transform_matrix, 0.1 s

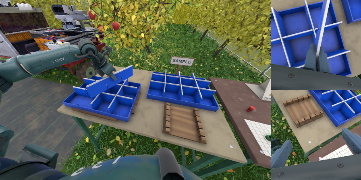R 337 -418 245, 50 58 -65, 87 -37 33, 110. L 523 266 175, 40 -22 -89, -47 -88 0, 4. Base. Camera 111 23 482, 73 20 -65, 27 -96 0
right matrix: 0.051 0.867 0.495 0.337 0.724 -0.373 0.580 -0.418 0.688 0.329 -0.647 0.245; gripper: 0.110
left matrix: 0.787 -0.470 0.400 0.523 -0.417 -0.883 -0.215 0.266 0.454 0.003 -0.891 0.175; gripper: 0.004
base: 0.000 0.000 0.000

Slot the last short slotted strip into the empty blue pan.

right matrix: 0.051 0.867 0.495 0.337 0.725 -0.373 0.579 -0.418 0.687 0.329 -0.647 0.245
left matrix: 0.836 -0.351 0.422 0.527 -0.314 -0.936 -0.157 0.320 0.451 -0.002 -0.893 0.176; gripper: 0.000
